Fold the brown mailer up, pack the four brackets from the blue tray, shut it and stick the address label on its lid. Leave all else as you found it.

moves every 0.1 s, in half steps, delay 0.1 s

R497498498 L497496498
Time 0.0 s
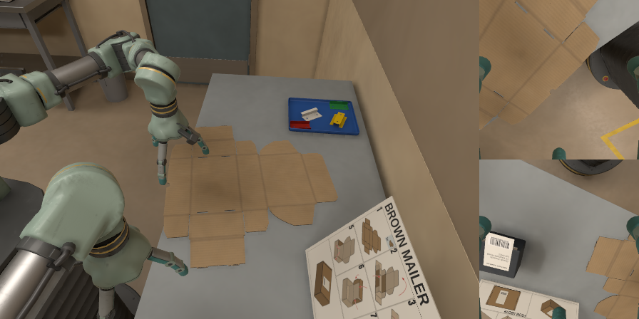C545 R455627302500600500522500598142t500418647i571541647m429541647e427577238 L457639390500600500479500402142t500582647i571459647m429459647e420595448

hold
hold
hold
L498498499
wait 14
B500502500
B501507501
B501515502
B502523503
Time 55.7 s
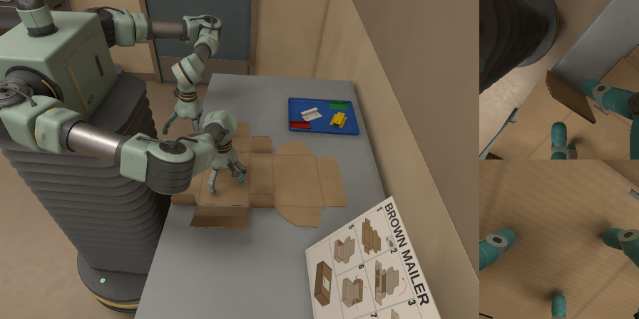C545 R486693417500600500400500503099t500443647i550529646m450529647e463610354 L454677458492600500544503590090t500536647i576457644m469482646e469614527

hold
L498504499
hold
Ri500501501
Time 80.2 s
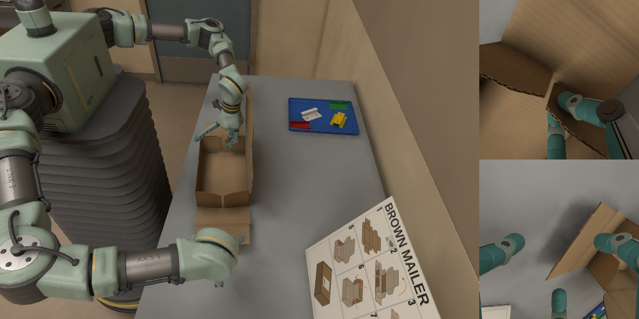C545 R487672340499588547497453588079t500452646i542524646m459524646e419607301 L489684454491600499538504592069t500507646i598444626m496494646e471613521

hold
R497536490502502501500e510512507
R494572481503502500500
R493586482
R496570495
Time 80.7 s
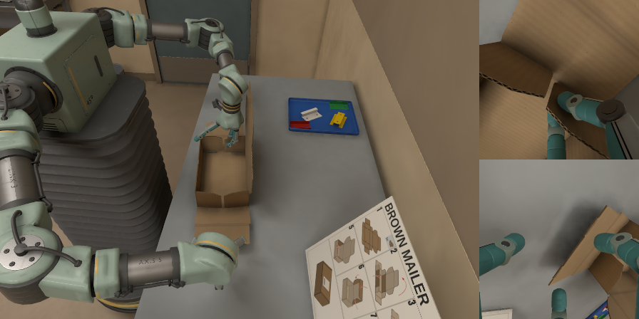C545 R487679338499588548497452588079t500452646i542524646m459524646e420610302 L489684454491600499538504592069t500507646i598444626m496494646e471613520

R497546510
R497530520
R497516530
R498506536502500501500
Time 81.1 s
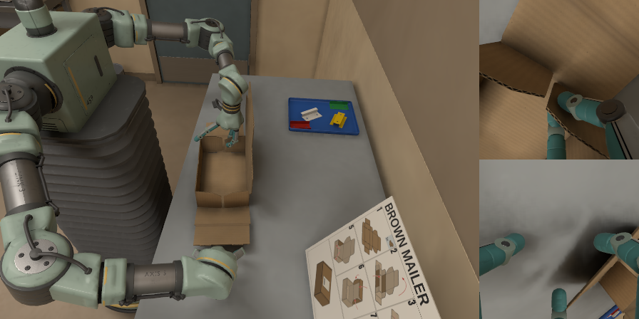C545 R487687339499588548497452587079t500452646i542524646m459524646e421613303 L489684454491600499538504592069t500507646i598444626m496494646e471613520

R498496536512500501500
R499488532523500499500
R497482528532500501500
R497476528534500500500
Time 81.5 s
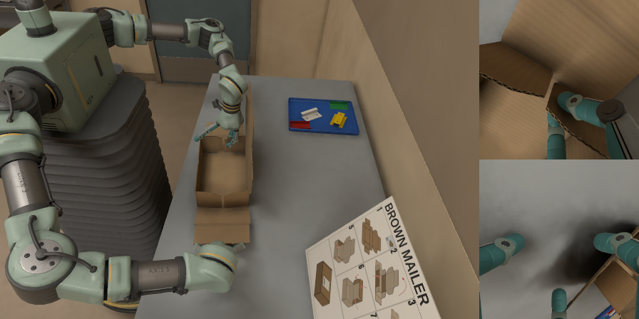C545 R487687344499584554497446584079t500452646i542524646m459523646e421615304 L489684454491600499538504592069t500507646i598444626m496494646e471613520

R498472533527500500500
R497472538517500500500
R497472548500500500500i500501501m499501501 Lt500496498i499499500
R497474555488500499500 Lt500494497i498498501
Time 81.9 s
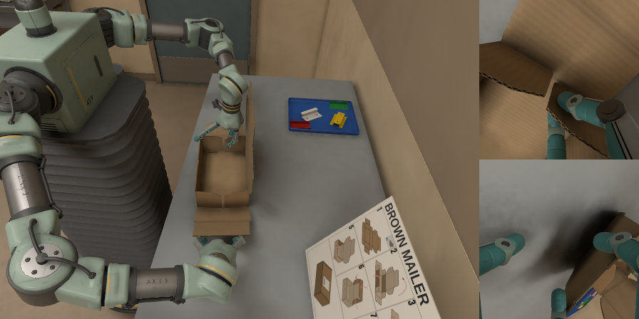C545 R487683349498575566497434575079t500452646i542524646m459523646e421616304 L489684454491600499539504592068t500507646i598445627m496494646e471613521

R498476560478500499500 Lt500491496i499497500
R496478566477500498500 Lt500488493
R495470574478500499500 Lt500485492i495500504
R496458579483500500500 Lt500484490i494502506
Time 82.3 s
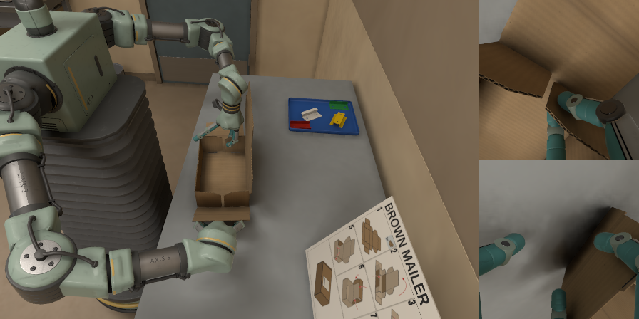C545 R487680359499582558497442582080t500452646i542524647m458524647e422613304 L489685455491600499538504592072t500507646i601440622m497493645e471613521

R496448579487500501500m501500499
R495448574
R496454569493500500500
R496462566i500500499
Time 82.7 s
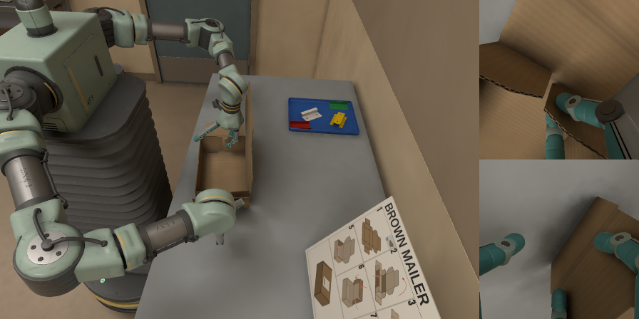C545 R486673371499586552497448586080t500452646i542524647m459524646e427610306 L489685455491600499538504592070t500505645i600441624m497492646e471613521

R496472566493500500500
R495480564
R496484559491500498500
R497486555488500499500
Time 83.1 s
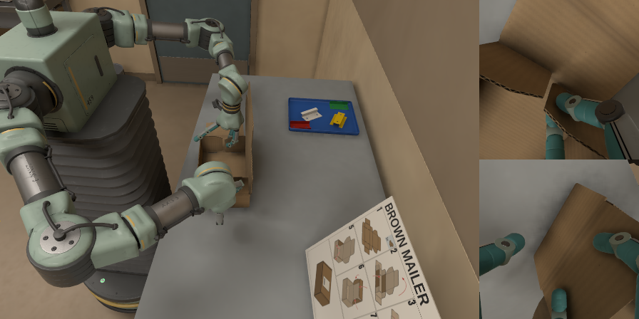C545 R486668381499587549497451587079t500452646i541523646m459523646e432608310 L489685455491600499538504592070t500505645i600441624m497492646e471613521

R496488559478500499500e554476542
R496494566468500499500m499501501e569466558
R494506572460500500500
R495520571454500498500i500503501m499503501
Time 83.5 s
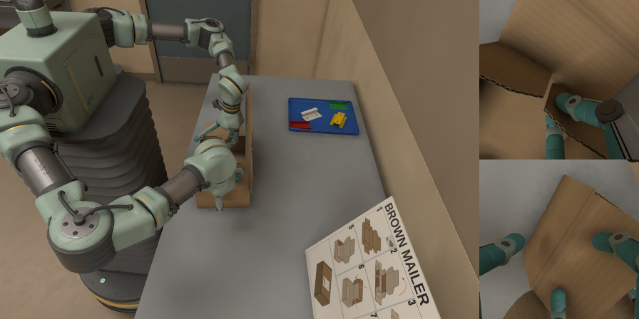C545 R486667390499593538497462593078t500452646i541522646m459522646e441604317 L489685454491600499538504592070t500505645i600441624m497492646e471613521

R497536562454500498500i500503501m499504501
R496548549454500498500i500503501
R498556533461500499500m499504500
R497560520467500498500i500501500
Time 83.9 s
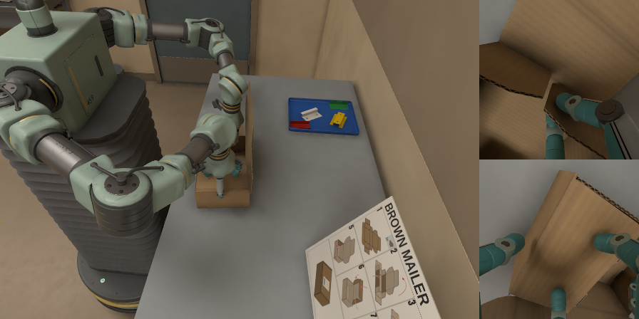C545 R486673399500599513497487599080t500452646i541525647m458524647e454601332 L489685455491600499538504592070t500505645i599441624m497492646e471613521

R498560509478500499500i500499500
R496556502486500499500i500498500m499500500
R496540499i500498500m500498500
Ri500498500
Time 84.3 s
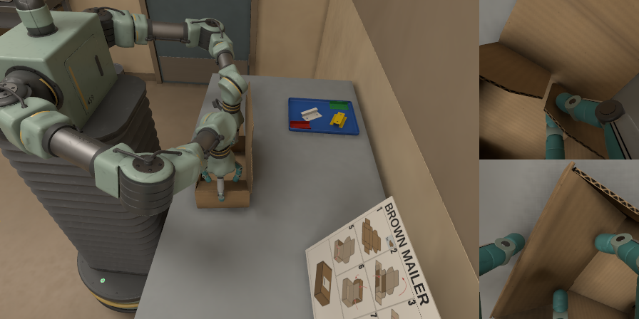C545 R486683400500600501497499600081t500452646i542525647m458526647e457604339 L489685455491600499538504592070t500505645i599441624m497492646e471613521

R498506499i500498500
Rm501499500
Ri500498500
Rm501499500
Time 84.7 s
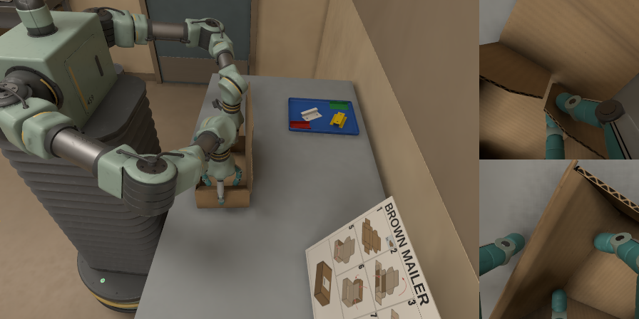C545 R486684400500600500497500600081t500452646i542524647m458525647e457605339 L489685455491600499538504592070t500505645i599441624m497492646e471613521

R497504498t500505500i496497500m504497500
R498514496
R498522493t500505500m504497500
R499526492t500499500i496498500m504497500
R499524492i496498500m504497500
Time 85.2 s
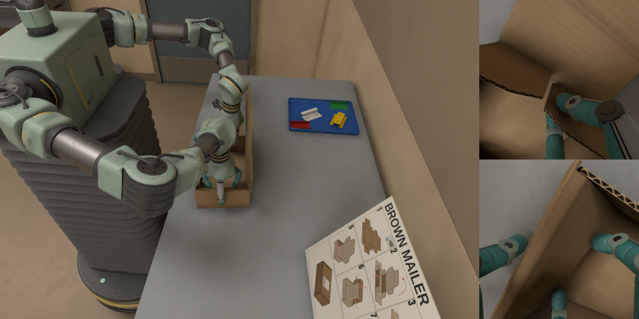C545 R485687400500600500497500600073t500457647i539522647m461523647e457607339 L489685455491600499538504592070t500505645i599441624m497492646e471613521

R500520493i496497500m504497500
R499516494i496497500m504497500
R499512494i496497500m505497500
R498508496i496497500m505497500
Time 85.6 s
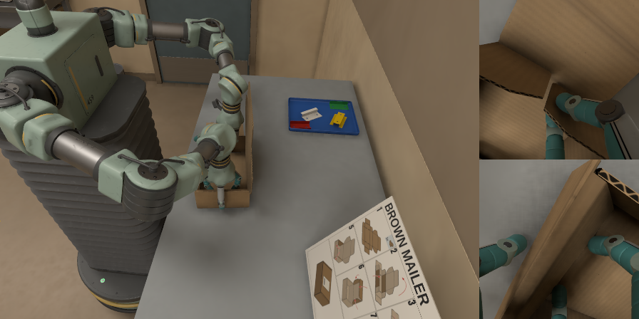C545 R486690399500600500497500600068t500455646i535520647m465521647e456609339 L489685455491600499538504592070t500505645i599441624m497492646e471613521

R499506494i495497500m505497500
R498504496i495497500m505497500
R498504493i495497499m505496499
Ri495497499m505496499
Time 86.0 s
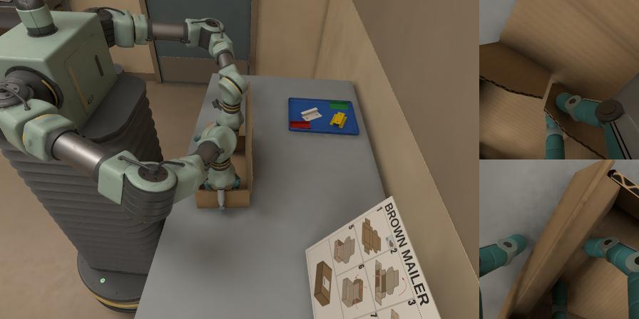C545 R486692398500600500497500600062t500455646i531518647m470518647e456610338 L489685455491600499538504592070t500505645i599441624m497492646e471613521

Ri495497500m505496500
R498500496i496497500m504497500
Ri496497500m504497500
R499500494i496496500m505496500
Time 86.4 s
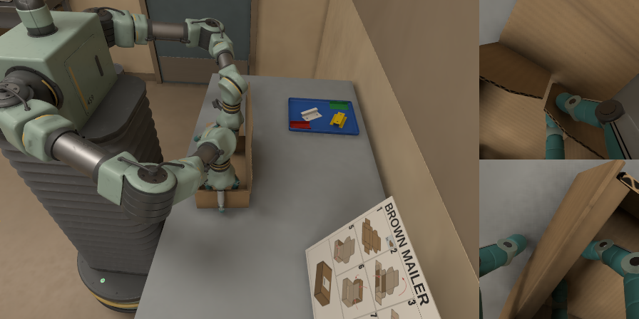C545 R486692398500600500497500600055t500455646i526516647m474516647e456610338 L489685455491600499538504592070t500505645i599441624m497492646e471613521

R499498494502500501500i496496500m505496500
R499498494503500500500i495496499m506496499
R498498496i495497499m506496499
R498498496503500500500i495497499m506496499
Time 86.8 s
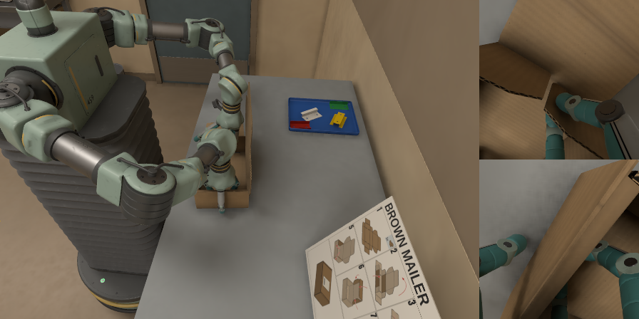C545 R486692397500600501497499600049t500454646i523514647m479513647e455610337 L489685455491600499538504592070t500505645i599441624m497492646e471613521

R498498496i495497500m505496499
R498498496503500500500i496497500m505496499
R498498496503500500500i496497500m505496500 Lt500499500i498504504
R498498496i495496499 Lt500498499i497507505
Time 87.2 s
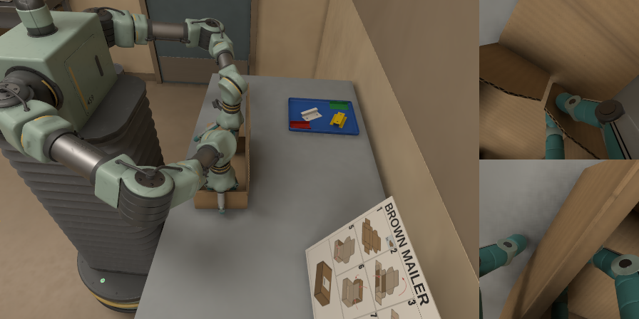C545 R486692397500600502497498600043t500454646i519512647m483511647e455610336 L489685455491600499538504592070t500505645i599440624m497492646e471613520

R496498495503500500500i494496499m500499499 Lt500497498i498508505
R496500495i494495499 Lt500493496i497508505
R498500493503500500500i494495499 Lt500489494i496507505
R499500494502500501500i494494499m501498499 Lt500486492i495505505
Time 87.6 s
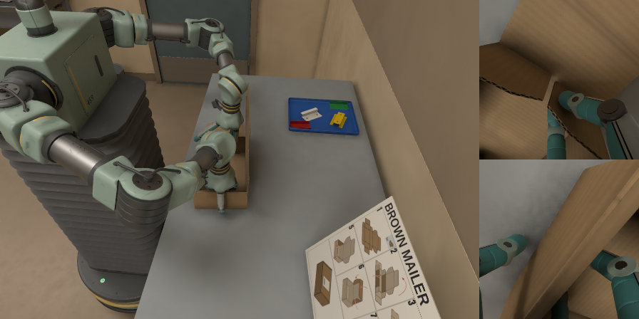C545 R485692396500600504497496600041t500454646i516512648m483511647e454611335 L489684454491600499538504593069t500508646i599445626m497494645e471613520

R500500493502500501500i494493498
R502500494503500500500i493492498m501498499
R500500493503500500500i493492498
R500500493503500500500i492492498
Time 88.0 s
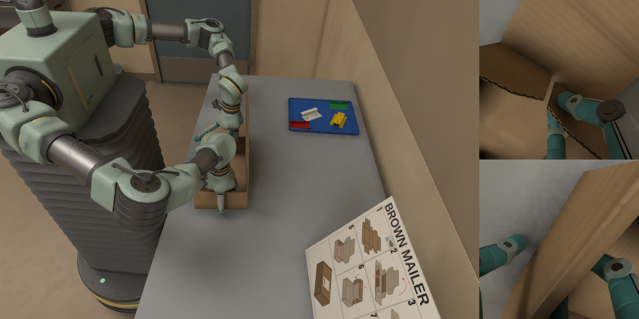C545 R485692396500600506497494600040t500454646i514512649m482512647e453611334 L489684454491600499538504593068t500507646i598445627m496494646e471614520

Ri492491497
Ri491491497m500498500
Rt500506499i489489493m507495497
Rt500520496i474480480m523486486
